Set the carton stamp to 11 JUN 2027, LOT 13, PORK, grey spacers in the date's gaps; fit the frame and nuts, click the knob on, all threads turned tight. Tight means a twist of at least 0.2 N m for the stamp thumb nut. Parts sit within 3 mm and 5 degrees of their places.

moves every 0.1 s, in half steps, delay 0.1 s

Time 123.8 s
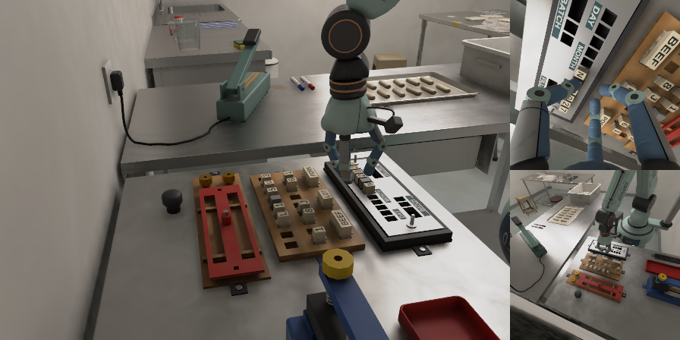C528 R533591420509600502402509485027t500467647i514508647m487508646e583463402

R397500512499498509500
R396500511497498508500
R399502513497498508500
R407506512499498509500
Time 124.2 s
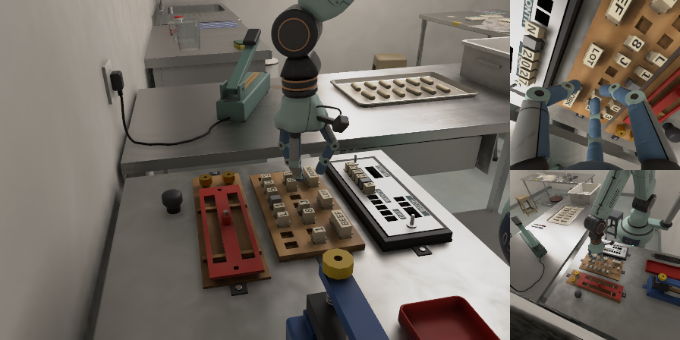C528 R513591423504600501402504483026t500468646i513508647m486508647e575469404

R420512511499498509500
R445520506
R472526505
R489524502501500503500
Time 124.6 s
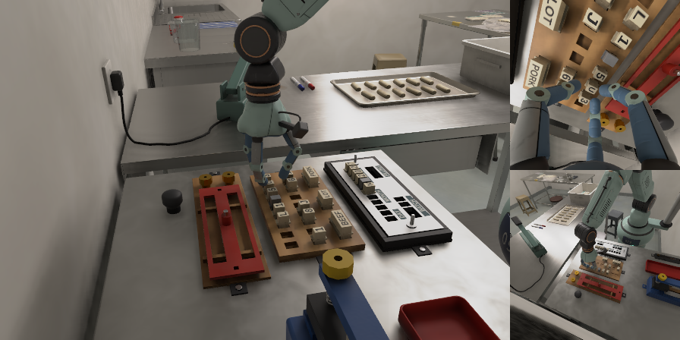C528 R498594425500600500402500482026t500468646i513508647m486508647e566478406

R497520501
R501514498
R503510499
hold
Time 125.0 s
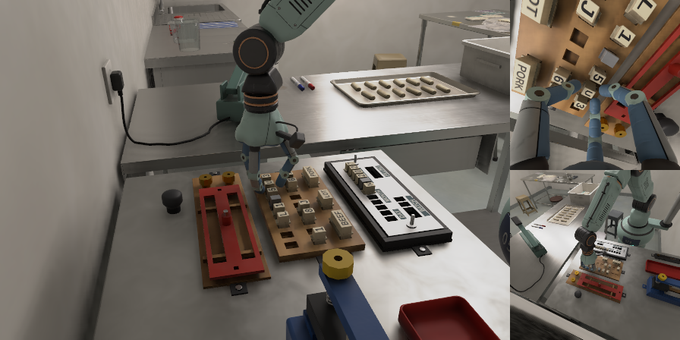C528 R498598425499600500402500482026t500468646i513508647m486508647e563480406

hold
hold
Rt500503502i495497498m506496497
hold
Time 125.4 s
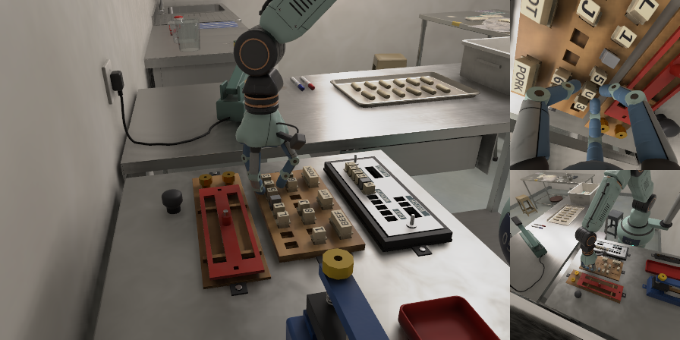C528 R498598425499600500402499482026t500468646i513508646m487508647e563480407

Rt500503502i495497498m506497498
Rt500505500i495497498m505497498
Rt500507500i495497498m505497498
Rt500507499i495497498m505497497
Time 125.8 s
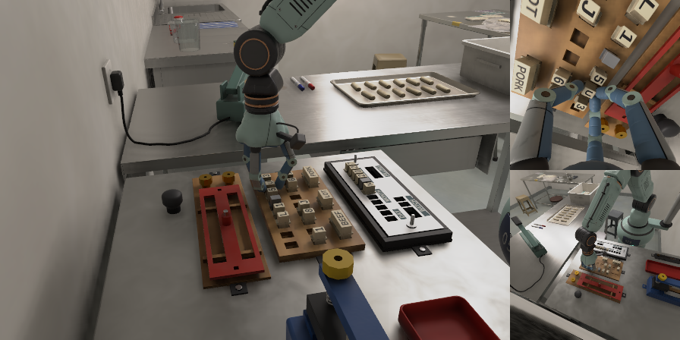C528 R498598425499600500402499482014t500472649i508505644m493504644e563480407

Rt500507499i495497498m506497497
Rt500509498
Ri495497497m506496496
hold
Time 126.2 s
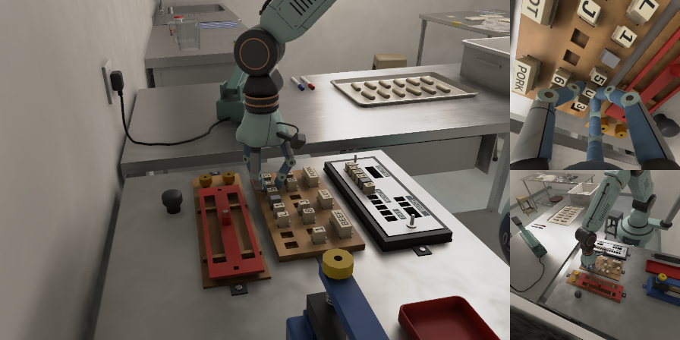C528 R498598425499600500402500482011t500475649i507505645m494504644e563480407

Ri494495496m506495496
hold
R498500499
R498488499m505496497
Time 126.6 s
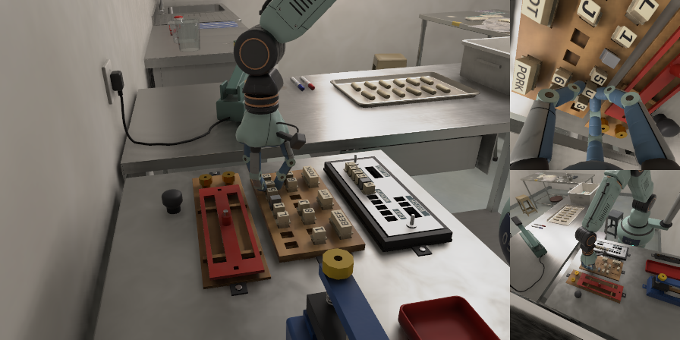C528 R498598425500600500402500482011t500475649i507504644m494504644e563480407

R500474500
R500458500
R504448501
R517450497
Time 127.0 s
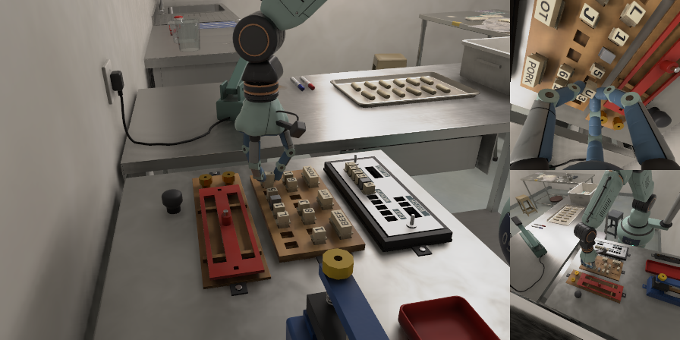C528 R498590425499600500402499482011t500475649i506504644m494504644e567476406

R534460492
R558476486499500497500
R577488482501500496500
R590494479502500494500
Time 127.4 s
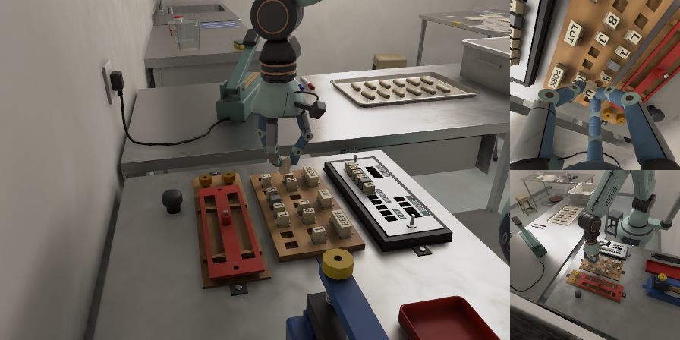C528 R510584422500600501402500482011t500475649i506504644m494504644e576468403

R595498478502500494500
R597500479501500496500
R597500479499500494500
R591502480500500493500
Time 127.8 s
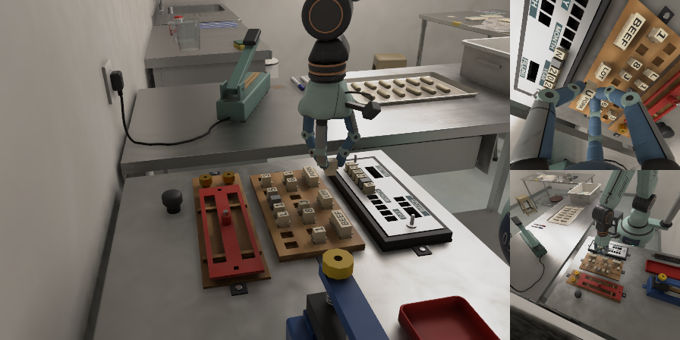C528 R531584417503600501402504482011t500475649i506504644m494504644e589460400

R580506482
R555512487501500496500
R534518492
R514518497
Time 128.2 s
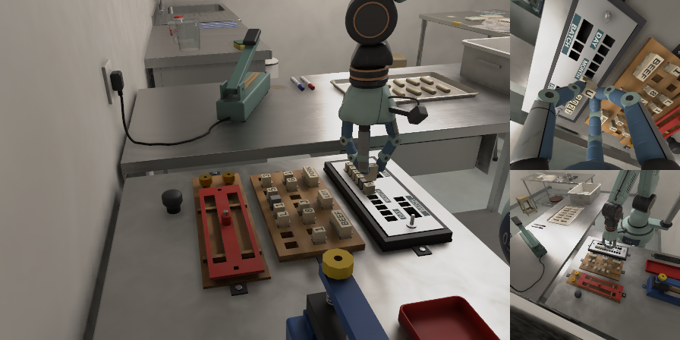C528 R543586414506600502402506482011t500475649i506504644m494504644e594457398

R503516499
R500510500
R500506500
R500504500
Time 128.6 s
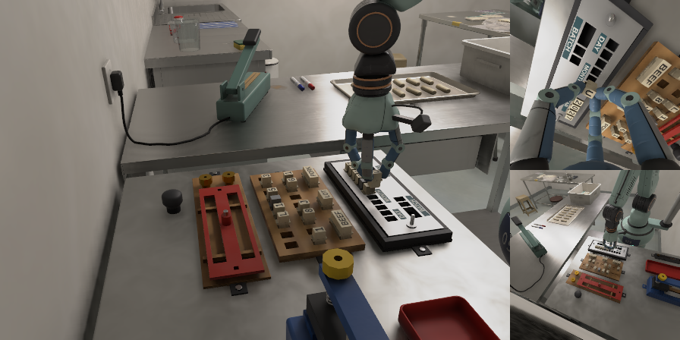C528 R545589414506600502402507482011t500475649i506504644m494504644e593458398

hold
hold
hold
R499508502498502496500
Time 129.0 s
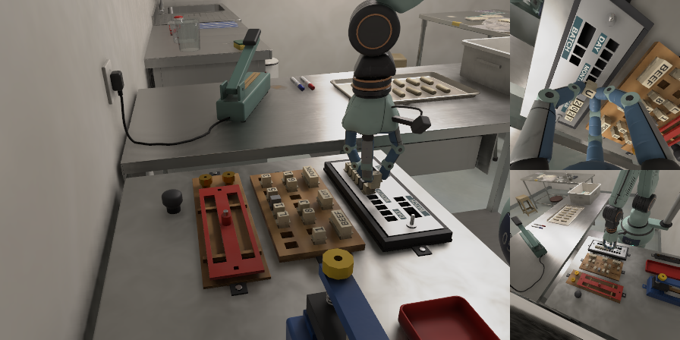C528 R545589414507600502402507482011t500475649i506504644m494504644e593458398

R499516504496502495500
R499520504
R499520502
R500518500
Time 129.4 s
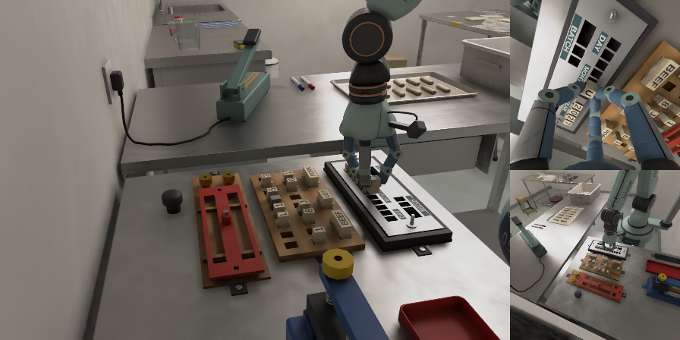C528 R545592414509600500402509483011t500475649i506504644m494504644e589460400

R500514500
R500514500
R500514500
R500514500
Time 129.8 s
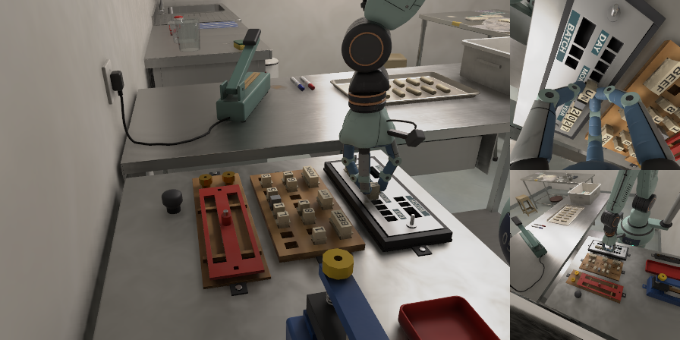C528 R545596414509600500402509483011t500475649i506504644m494504644e586461400

R500512500
R500508500
hold
hold
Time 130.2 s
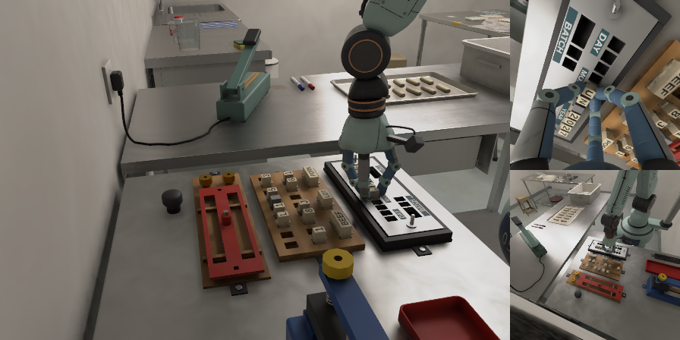C528 R544598414509600500402509483011t500475649i506504644m494504644e584463401

Rt500496499i503502500m497502500
hold
hold
Rt500495499i503502500m497502500
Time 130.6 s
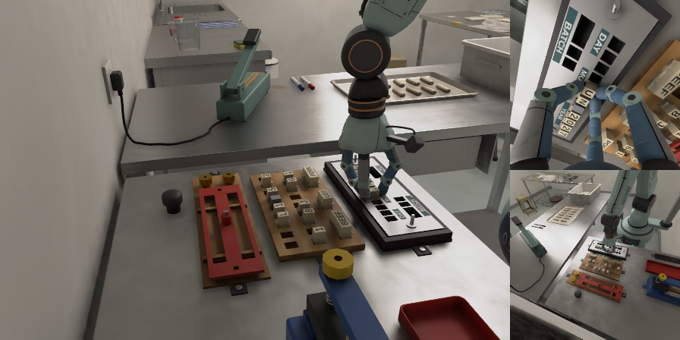C528 R544598414509600500402509483017t500471648i509506644m492505644e584463401

Rt500493500i503502500m497502500
Rt500493501i503502500
Rt500496501m496502500
Rt500499500i502501501m498501501
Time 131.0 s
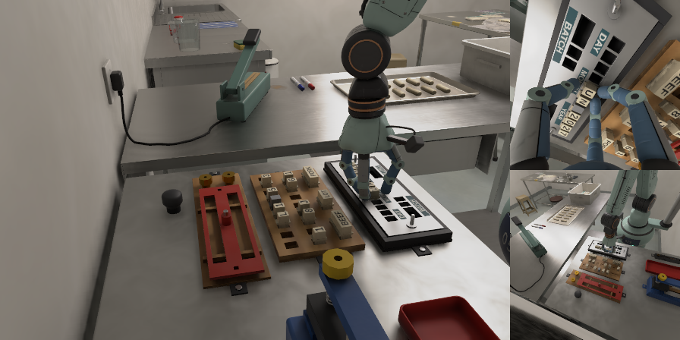C528 R544598414509600500402509483026t500464649i511507644m489507644e584463401

Rt500502499i501500502m499500502
Rt500503498m500499501
Rt500503498m500500501
Ri500500501m500500501
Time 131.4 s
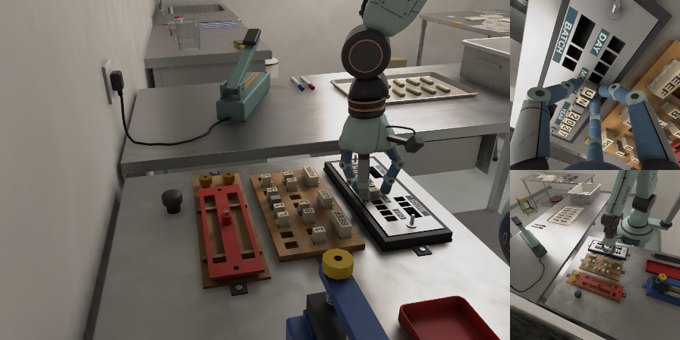C528 R544598414509600500402509483026t500466648i513508646m487507645e584463401

R500498500
R500486500m500500501
R498474499
R491470496
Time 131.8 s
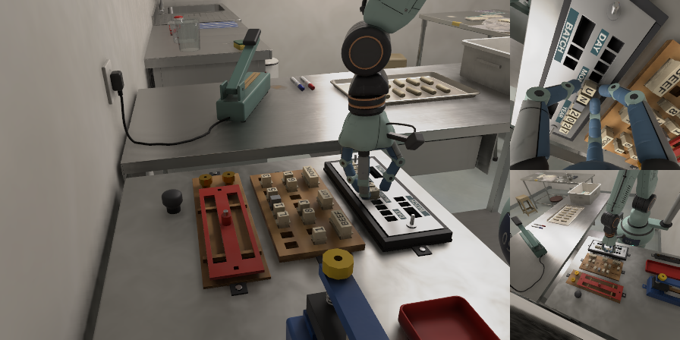C528 R544595414509600500402509483026t500467647i513508647m487508647e587461400

R477474494
R453482487499500504500t500501500
R429492480500500507500
R412498476500500507500
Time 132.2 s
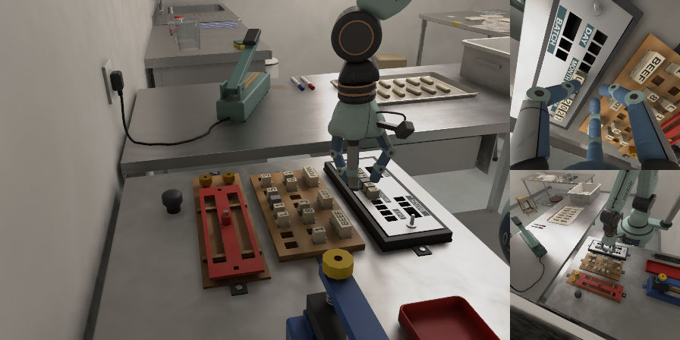C528 R537591412507600500402506483026t500468647i513508647m487508647e587461399

R406502475500500507500
R412506476500498510500
R427510479
R451520486499500504500
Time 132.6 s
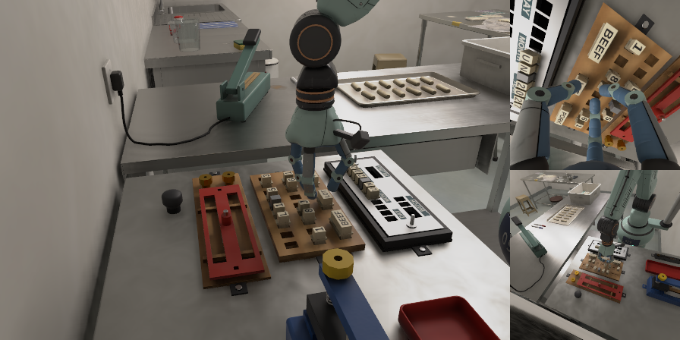C528 R516592407501600501402501482025t500468647i513508647m487508647e576468397

R474528492499500504500
R491524499
R497518501
R500514500
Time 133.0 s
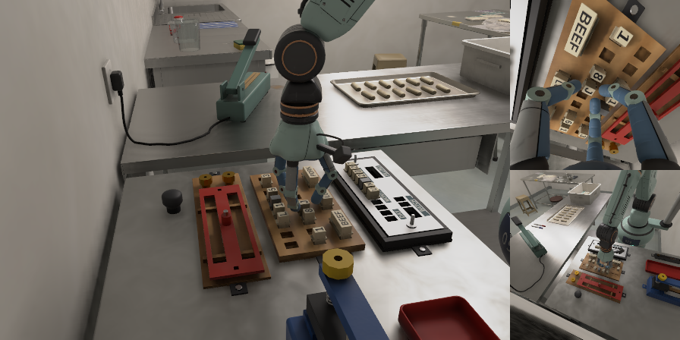C528 R512597406500600500402500482025t500468647i513508647m487508647e572471397

R500510500
hold
hold
hold
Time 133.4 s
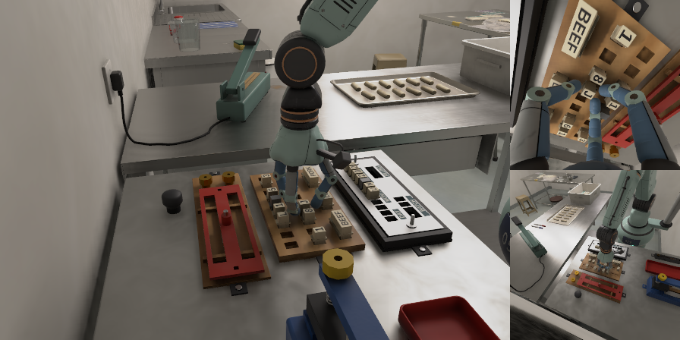C528 R512598406499600500402499482025t500468647i513508647m487508647e571472398

hold
Rt500505501i496498500m504498500
Rt500503502i494496498m506497498
Rt500503502i494496497m506496497
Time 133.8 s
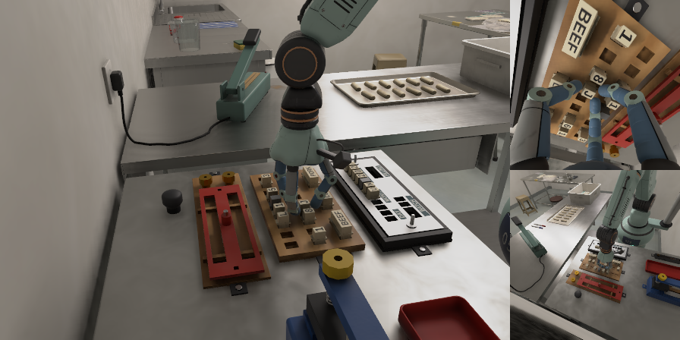C528 R512598406499600500402499482021t500471647i512507647m488507647e571472398

Rt500505500i493496496m507496496
Rt500507500i494497497m506496497
Rt500507499i494497497
Rt500507499i494496497m506496497
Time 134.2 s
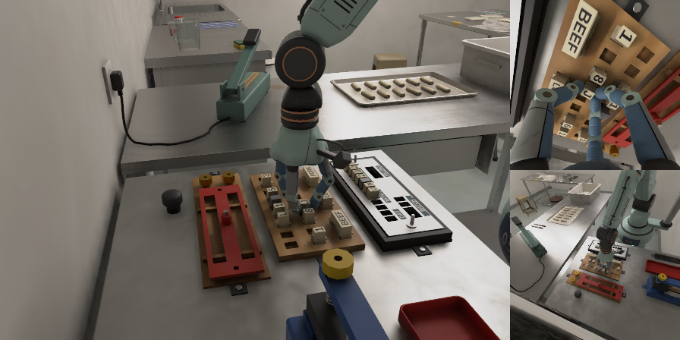C528 R512598406499600500402499482013t500473649i507505645m493505645e571472398

Rt500509497
Rt500511497m506496496
Rt500512496
Rt500512495
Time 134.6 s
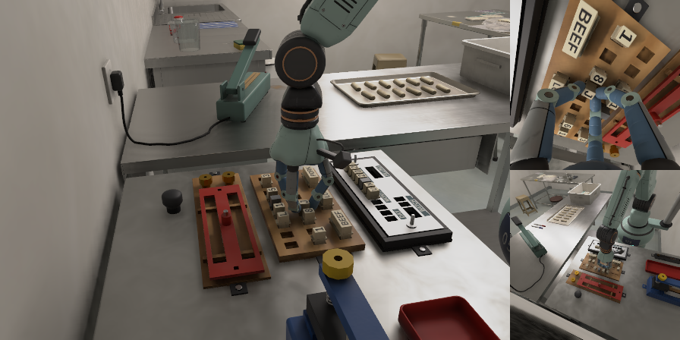C528 R512598406499600500402499482013t500475649i507505645m493505645e571472398

hold
R500498500
R500486500
R500470500
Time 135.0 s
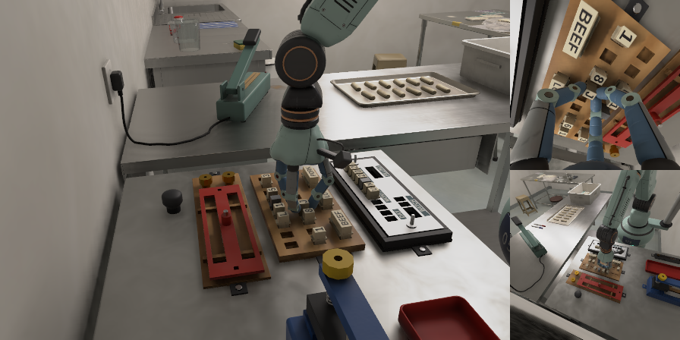C528 R512598406499600500402499482012t500476648i507506646m493506645e571471398

R503452499
R509442501
R527450504501500498500
R550466505501500496500
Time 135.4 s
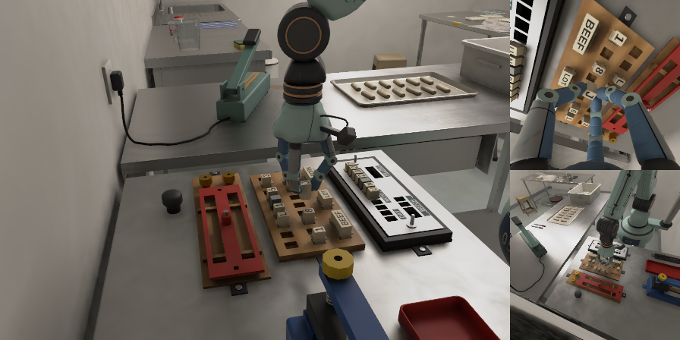C528 R515586406499600501402499482012t500476648i507506646m493506645e580465397

R578480507500500493500
R597492510502500494500
R603500512502500494500
R594504511500500493500
